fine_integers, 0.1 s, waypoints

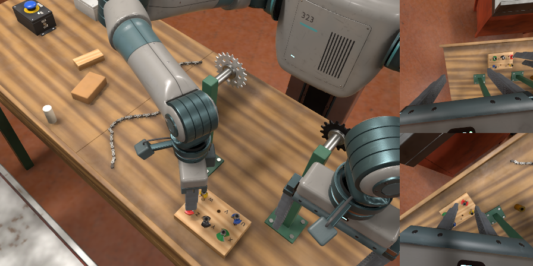R 632 -34 114, 0 -1 -100, -71 -70 1, 50. L 638 232 250, 0 0 -100, 0 -100 0, 128. Camera 943 204 836, -50 -35 -79, -61 79 3
63228,-3411,11404,28902,-12098,-17,5034,63821,23210,25030,31415,23,-31,12800

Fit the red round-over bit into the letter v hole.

63537,-2732,9906,28724,-12731,34,5034,63801,23174,25047,31420,22,-16,12800
